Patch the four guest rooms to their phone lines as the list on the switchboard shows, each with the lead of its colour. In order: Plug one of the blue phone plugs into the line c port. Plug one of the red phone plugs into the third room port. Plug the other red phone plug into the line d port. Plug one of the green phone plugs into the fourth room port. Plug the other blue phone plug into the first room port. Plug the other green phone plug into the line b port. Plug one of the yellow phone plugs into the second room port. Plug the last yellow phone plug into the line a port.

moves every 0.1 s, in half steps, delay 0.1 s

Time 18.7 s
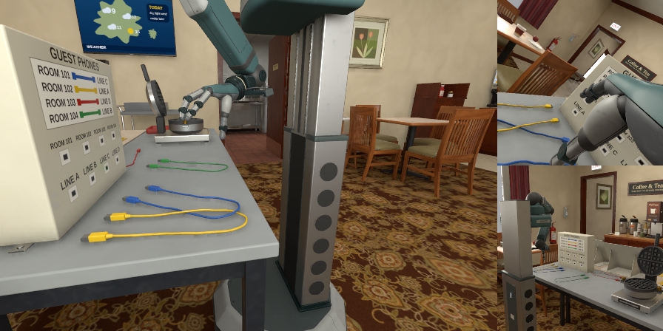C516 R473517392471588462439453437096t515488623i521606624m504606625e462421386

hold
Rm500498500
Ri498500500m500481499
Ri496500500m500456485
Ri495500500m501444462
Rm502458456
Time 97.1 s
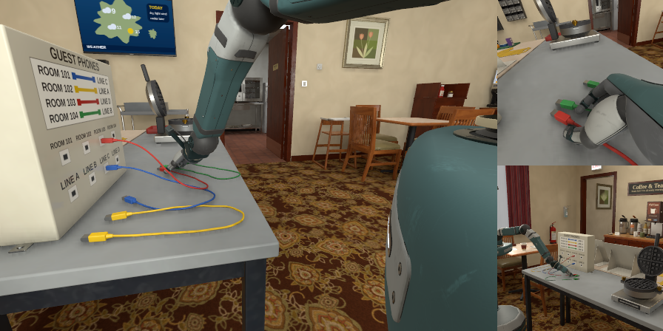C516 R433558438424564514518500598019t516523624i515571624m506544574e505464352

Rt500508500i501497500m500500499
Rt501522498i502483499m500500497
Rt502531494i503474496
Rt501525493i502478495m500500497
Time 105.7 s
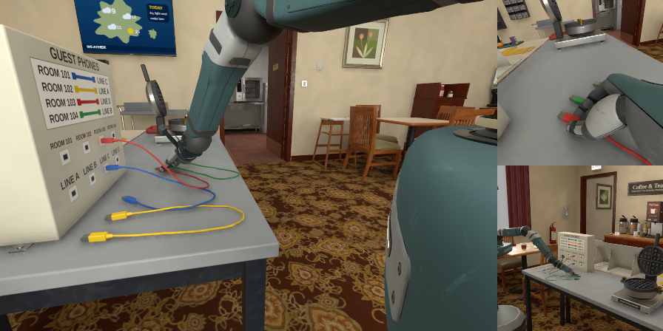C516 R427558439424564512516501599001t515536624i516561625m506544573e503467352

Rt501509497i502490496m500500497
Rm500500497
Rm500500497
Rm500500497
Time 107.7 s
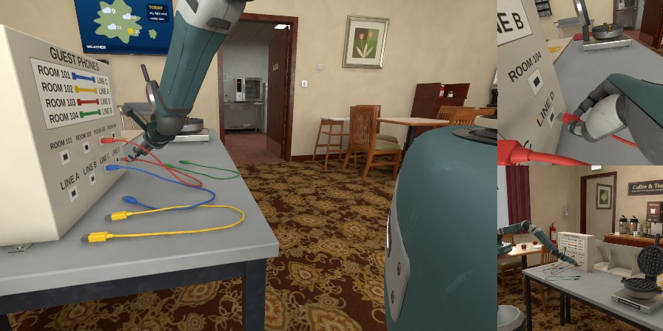C516 R410544422425566502503500600001t515536624i516560625m507545562e497455343

hold
R494500499504496499500
R490500495509494499500
R492500496
R496500498503498501500
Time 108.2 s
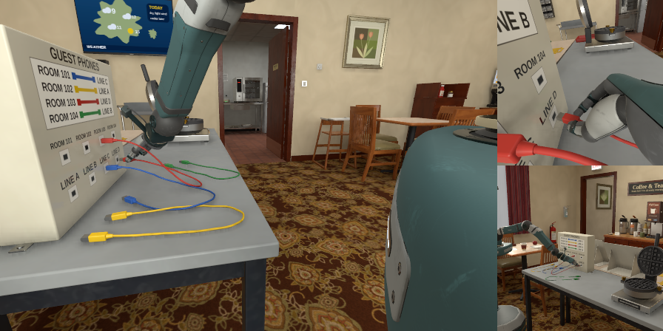C516 R409544421425566503501497600001t515536624i516560625m507545562e496456343

R494500499
R493500500
R493500500
R494500499500498500500
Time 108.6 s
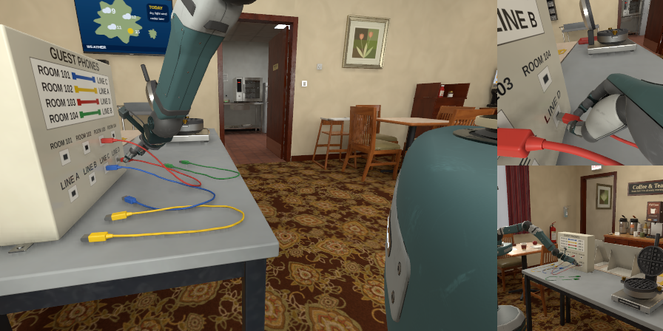C516 R407544421425566503500495600001t515536624i516560625m507545562e496457342

R496500498
R496500498
R496500501497500499500
R497500502494502499500t502510497i502488496
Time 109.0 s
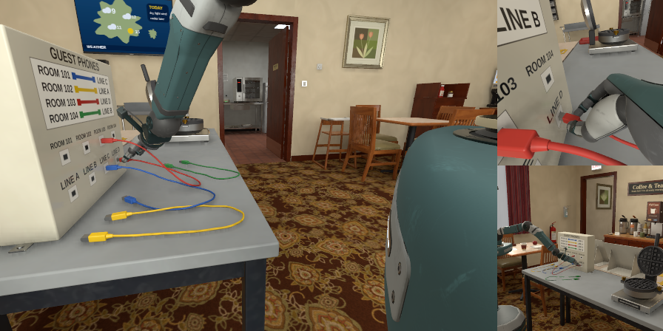C516 R406544421425566503499495600001t516536624i516561625m507545562e495457342

R496498505493502497500t502513496i502486495
R496498508491502497500t502516495i503483494
R495500510488504496500t503518493i503481492
R495500510488504496500t504521492i504479492
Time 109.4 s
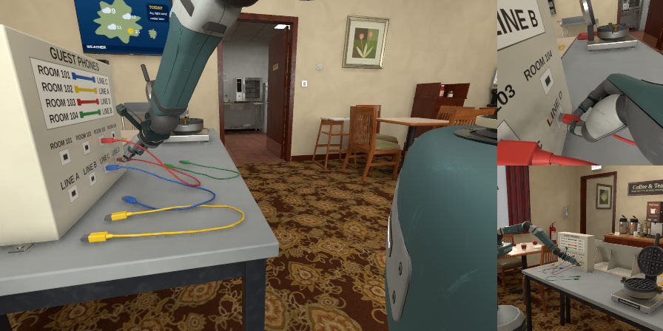C516 R406544422426567500501501600001t515536624i516560625m507545562e496457342

R496500508492504498500t505523490i504477490
Rt506523490
hold
Rt506521492i500476489
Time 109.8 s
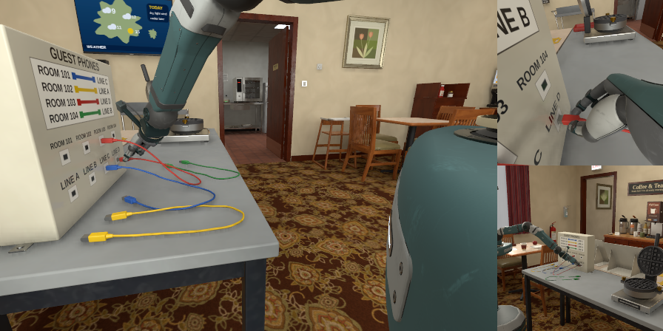C516 R406545423427569498503507600000t514538623i520560625m507545562e495459343

hold
R493500500t508530486i503468483
R492500498t510533483i507468483
R489500498500498500500i507468482
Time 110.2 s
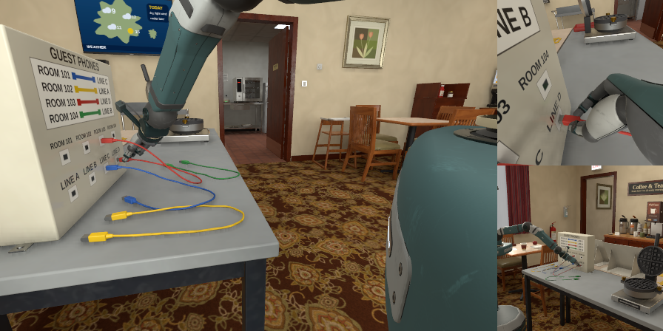C516 R405545423427569498503507600000t513537624i516559625m507545562e495459343

R483500497
R481500496501498502500
R478502495
R477504494500496500500
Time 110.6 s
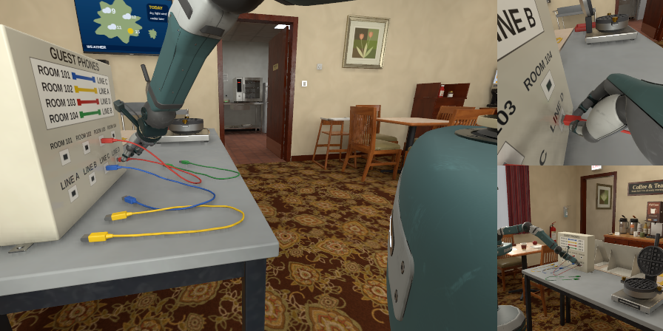C516 R404544422427568497503507600000t512538623i516560625m507545562e495459343

R473504491
R475502490t508531484
hold
hold
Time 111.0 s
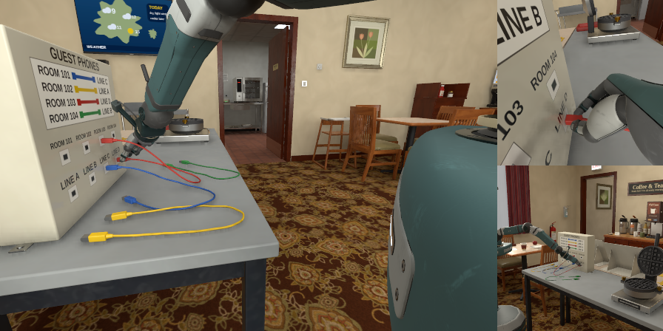C516 R403544422427569496502507600000t510541622i515562625m507545562e494461342

hold
hold
R494504499t510526488i506467484
R503504505501500502500t508519492i505475490
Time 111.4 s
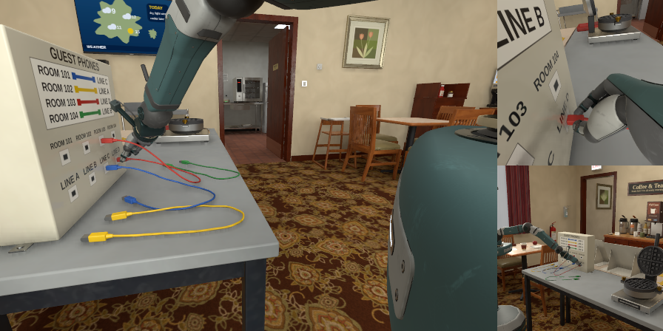C516 R402544422427569496502507600000t508542621i515562625m507545562e494461342

R503504505500502500500t502507498i501491498
R499504503500500500500t499500499i500501500
R499504503t499498500i500504500
R502504503500500500500t500497500i500505500
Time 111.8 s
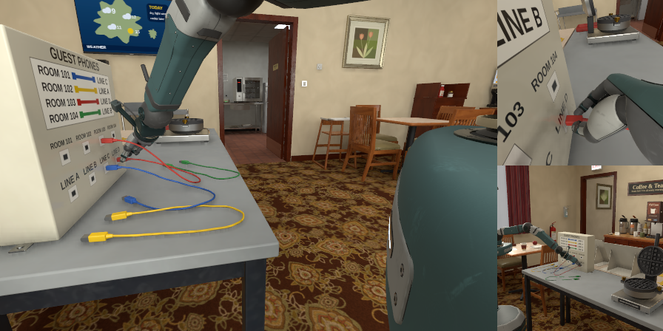C516 R403544422427568497502507600000t508539622i515563626m507545562e494461342

Ri500504500
Rt500499499i500501500
Ri500498500
R499498498
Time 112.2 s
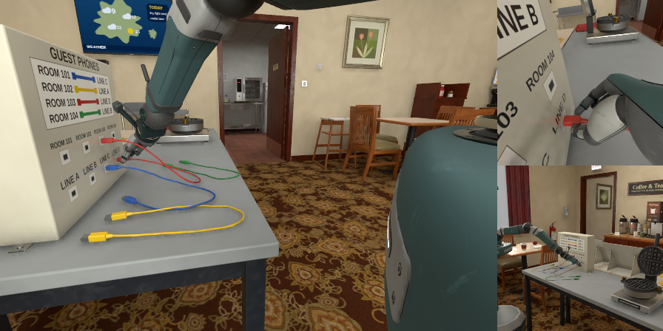C516 R403545423427569497502506600005t508536622i515567625m507545562e495461343

hold
R496500498
hold
R500500500
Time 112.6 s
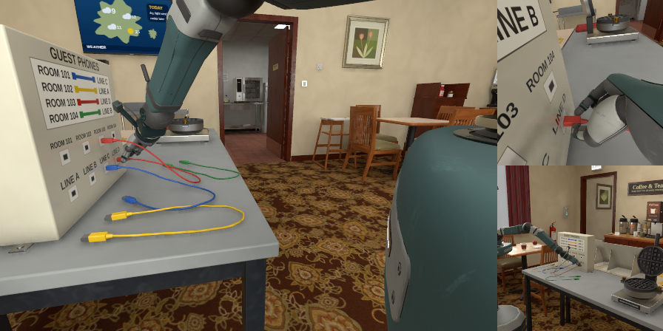C516 R403544423427568497502507600004t508536621i515565625m507545562e495461343

R504494499t502492501i500505500m500500502
R517470501500502500500t504489502i500506500m500499505
R534444504500504500500t505489503m500498508
R553436511500506500500t505493502m500498508
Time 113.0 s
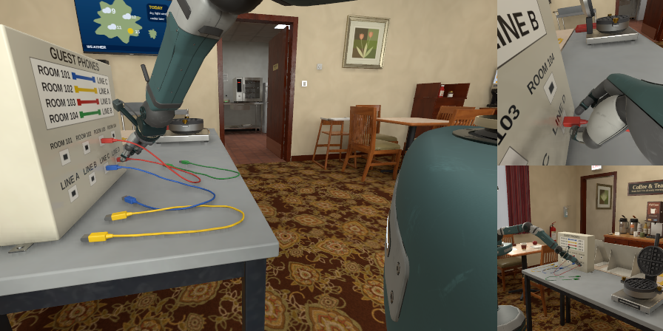C516 R404544423427568497503507600009t509532622i515567625m507545563e495458342

R565446519503508501500m500500506
R575478530503510501500m500501504
R585508538503512501500t501499500
R588524543504512499500
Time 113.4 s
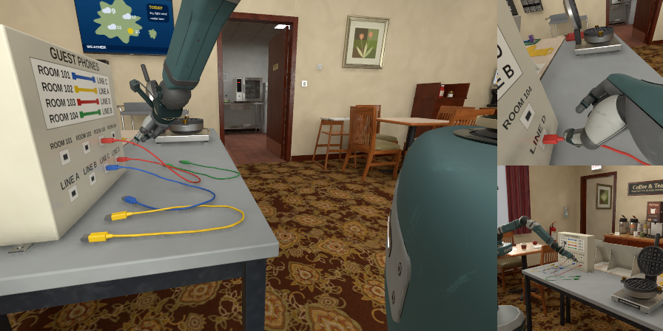C516 R418532427427568503509505599019t514523624i515571626m507543573e502445342

R589528545504512499500
R585528542506514501500
R580526538504512502500
R566520531503510501500
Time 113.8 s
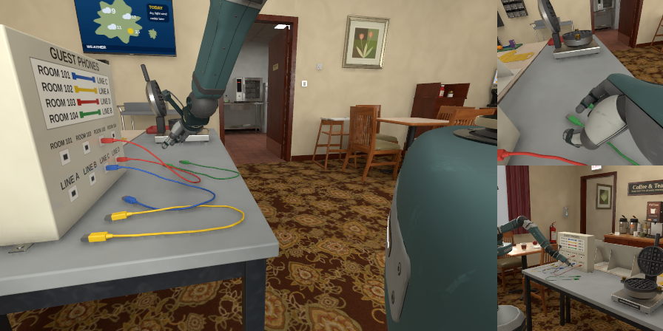C516 R437537437427567512518502598019t515523624i515571626m507544574e509445347

R547512524502506499500
R525506512502504499500
R510502505
hold
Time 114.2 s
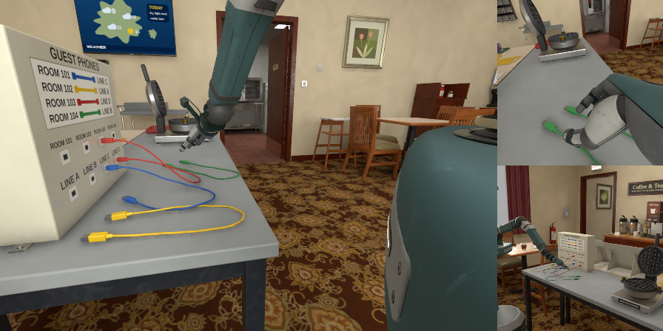C516 R447540442428567517524500597019t515523624i515571626m507544574e513446350

hold
R475504514500498500500t500499500
R450508526500496500500
R435514533500494500500
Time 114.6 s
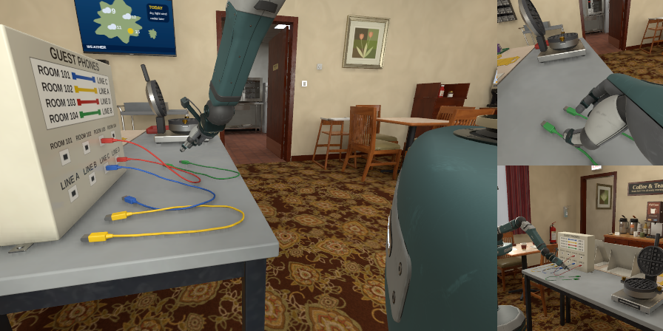C516 R446540443428567517523500597019t515523624i515571626m507544574e512447351

R436516534500494500500
R447530528
R460546519501496502500
R476554511
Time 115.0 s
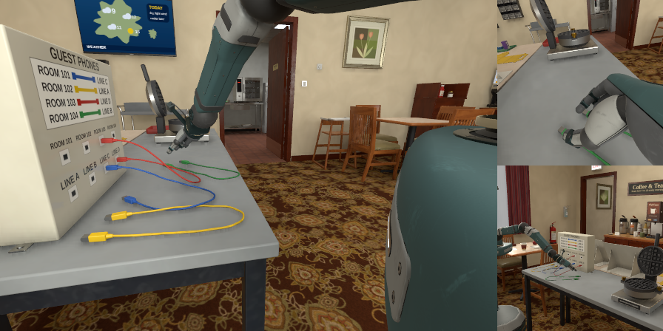C516 R432545450427567514519500598020t515522624i515571626m507544574e507462353

R489554505
R494544502
R496532501
R498516501500500500500
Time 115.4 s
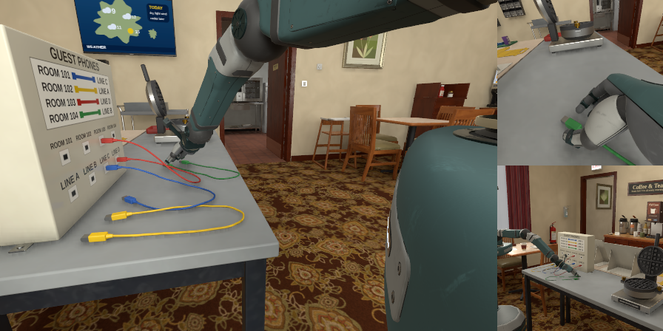C516 R428556451427567514518500598020t515522624i515571626m507544574e505475354

R500506500
hold
hold
Rt500504500i500495500
hold
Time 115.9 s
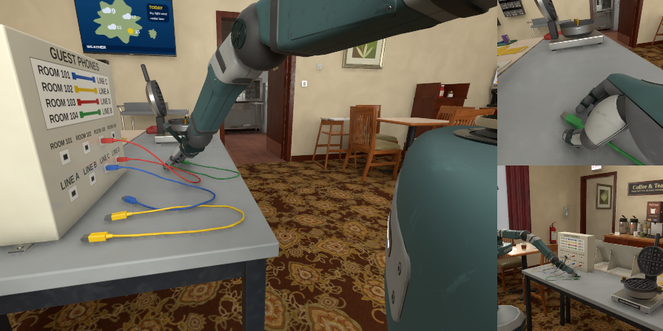C516 R428558451427567514518500598020t515522624i515571626m507544574e505477354

Rt500504500i500494500
Rt500504500i500494500
Ri500494500
Rt499503500i500494500
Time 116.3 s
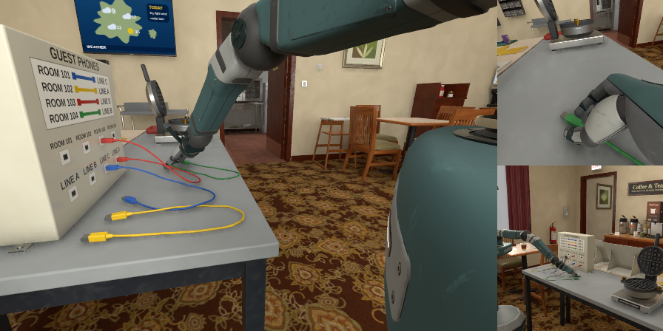C516 R428558451427567514518500598011t516527624i515564626m507544574e505477354

Rt500504500i501494500
Ri501494500
Rt500504500i501494500
Rt500503499i501495498
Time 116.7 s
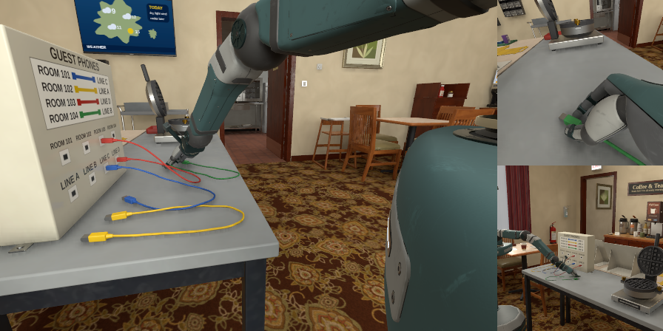C516 R428558451427567514518500598006t516530624i516558626m507544574e505477354

Rt501511497i502488495m500500498
Rt501519494i503482492m500500497
Rt500511497i501490496m500500497
Rt501511497m500500497
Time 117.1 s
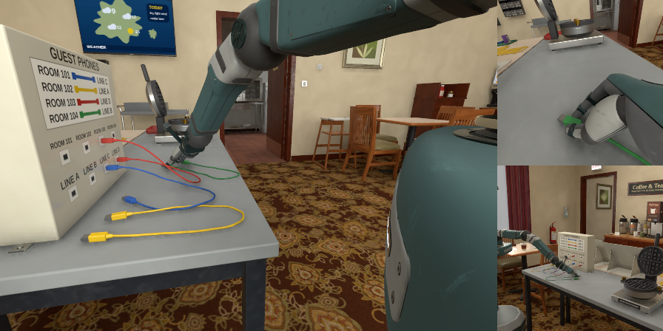C516 R428558451427567514518500598003t515532624i517556625m507544572e505477354

Rt501510497m500500497
Rm500500497
hold
R502484499m500500497
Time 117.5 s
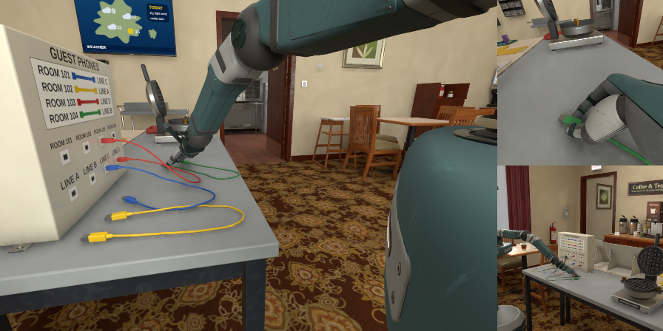C516 R428558451427567514518500598003t515532624i516556625m507544568e505477354

R503454501
R506430501
R504422499m500500497
R498422489
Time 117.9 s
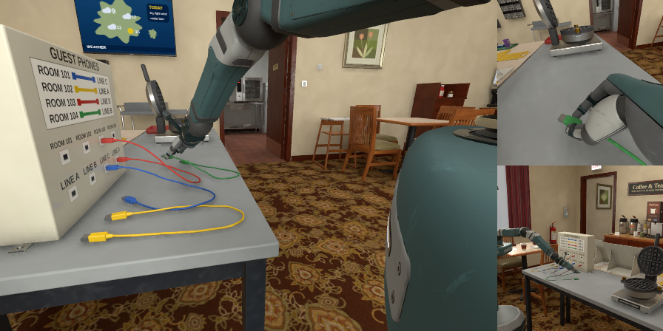C516 R429547451427567514519500598003t515532624i516556625m507544566e505469354

R489426472500496500500
R478436452499492498500
R468452433499490498500t502511497i502488496m500501499
R461462423499488498500t502510497i502490496
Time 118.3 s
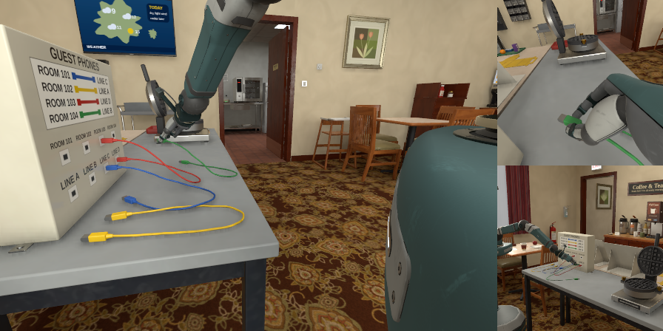C516 R426532444427567511515500599003t515532624i516556625m507544563e506454350

R457464420499488498500
R455470427500488500500t502513496i502487495
R449480437502488499500t502511497i502489496
R448490453499488498500t502510497
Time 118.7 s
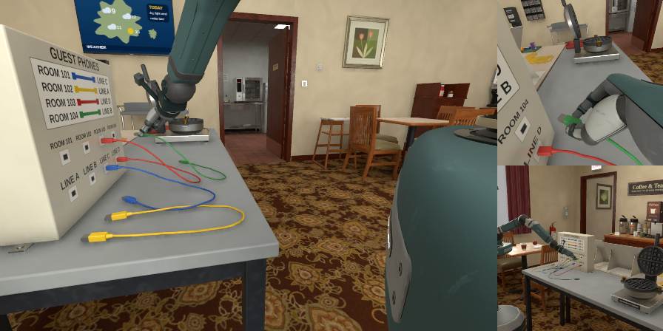C516 R417526427426567505506500600003t515532624i516556625m507545563e504443342

R453502471499492498500i502490496
R467506486
R484504494500498500500
hold
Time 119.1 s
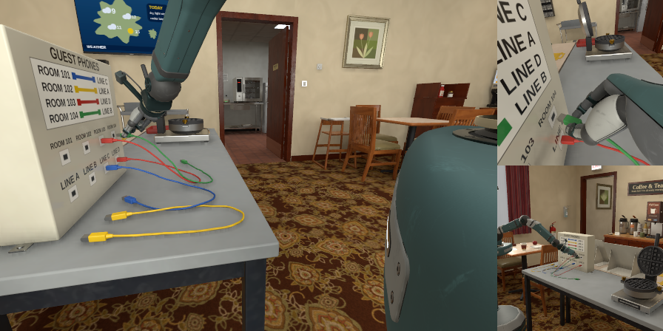C516 R409526422427568501501500600004t516532624i517556625m507545563e500444339

hold
hold
R495500503501496494500
R492498505500494488500
R492498505500494488500
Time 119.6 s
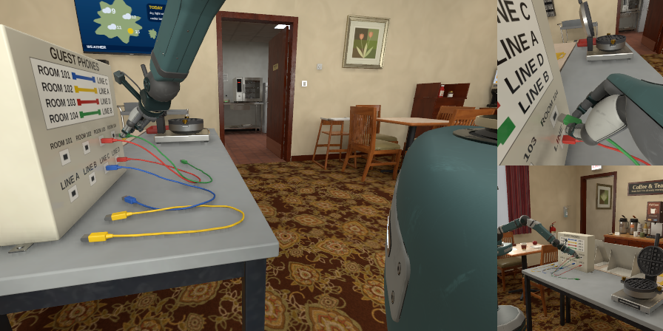C516 R408526422427569501501500600004t516532624i517557625m507545563e499444339

R493498504501494490500
R494500502
R492500498
R490500499500498500500
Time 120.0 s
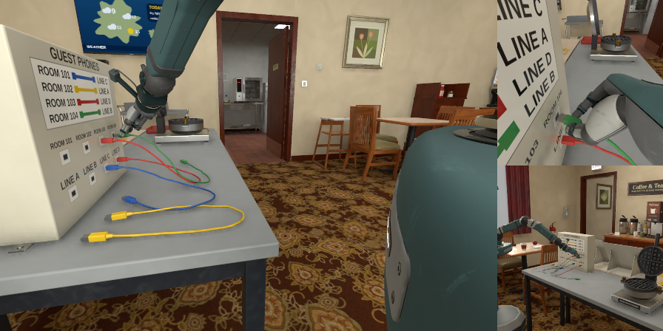C516 R407526423433574498496500600004t516532624i517557625m507545563e499446340

R493500500
R494500499
Rt503511497i501489497
R496500501498500501500t503514496i502486495
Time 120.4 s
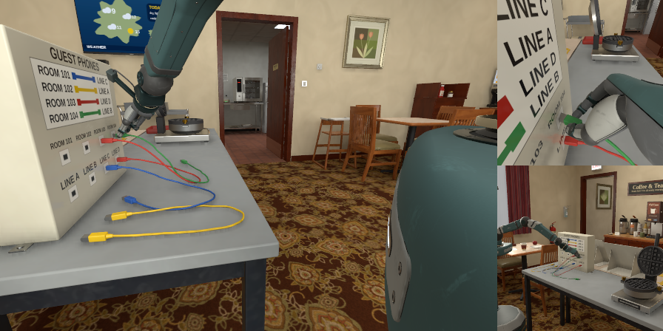C516 R405526422433574497495500600004t515532624i517556625m507545563e498447340

R495502503496502501500t503517495i502484494
R493502504496502501500t504519493i503482492
R493502504494504502500t505522492i504480491
R494502506492506503500t504524491i504477490
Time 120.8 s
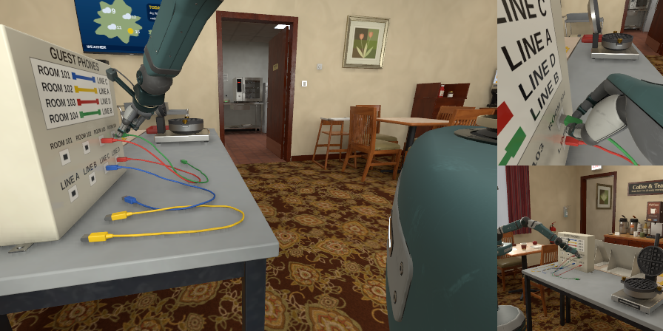C516 R405526423433574496496502600003t516532624i516556625m507545563e498448340

R493500507492506503500
hold
R497502502t506523491i503477489
hold
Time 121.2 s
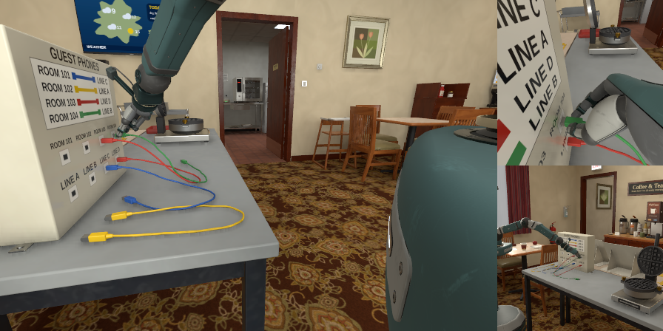C516 R404526424432573495500507600002t514534623i518556626m507545563e497449340

hold
R493502500t508526489i504472485
R488502496t509532485i506467481
R482502495500498500500t509533484i506467480
